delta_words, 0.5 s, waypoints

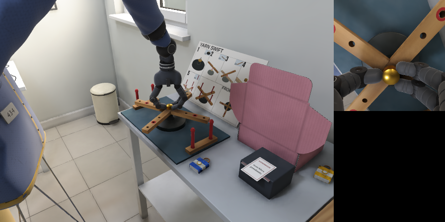R -14 531 937, 0 100 0, 100 0 5, 19, tips 0 -22 159, 15 20 161, -15 20 161. Base. Camera 617, -2 50 86, 100 4 0

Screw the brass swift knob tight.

R down 1 away 1 cw 30 close 16t500505496i500494497m500496497 B500500500
